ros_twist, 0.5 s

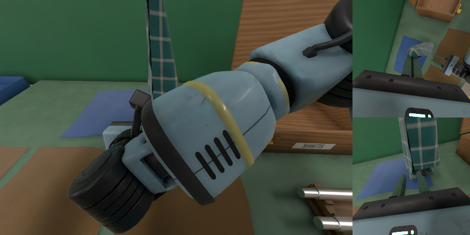R 493 69 987, 95 0 -33, -1 -100 0, 29. L 556 63 1272, 42 -23 -88, -91 -10 -41, 3. Base. Head 0 42. Camera 225 0 1228, 74 0 -67, 0 -100 0

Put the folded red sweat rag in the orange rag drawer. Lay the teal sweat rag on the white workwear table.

right_twist: {linear: {x: 0.046, y: -0.001, z: -0.010}, angular: {x: 0.00, y: -0.01, z: 0.00}}
right_gripper: {position: 0.026}
left_twist: {linear: {x: 0.000, y: 0.000, z: 0.000}, angular: {x: 0.00, y: 0.00, z: 0.00}}
left_gripper: {position: 0.004}
cmd_vel: {linear: {x: 0.000, y: 0.000}, angular: {z: 0.000}}
head: {pan: 0.00, tilt: 0.00}
